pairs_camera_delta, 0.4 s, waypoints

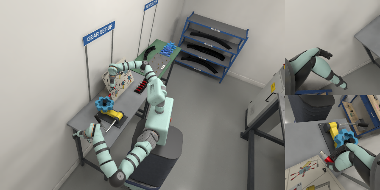R -272 -71 1613, -12 35 93, -13 92 -37, 13, tips 14 29 104, 17 54 105, 3 54 105. L -393 291 1140, -15 70 69, 96 28 -8, 81, tips 13 10 103, 18 -89 104, 3 -89 105. Base. Camera 1301, 15 -70 -69

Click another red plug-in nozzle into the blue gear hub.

R: position x=-107 y=+32 z=-13 rotation rx=-8.0 ry=+23.5 rz=+24.1 grip=-13 thumb thumb_x=+0 thumb_y=+22 thumb_z=-9 index index_x=+0 index_y=-13 index_z=-4 middle middle_x=+1 middle_y=-10 middle_z=-4 | L: rotation rx=+0.1 ry=+0.0 rz=+0.0 | base forward=+0 left=+0 turn_left=+0.0
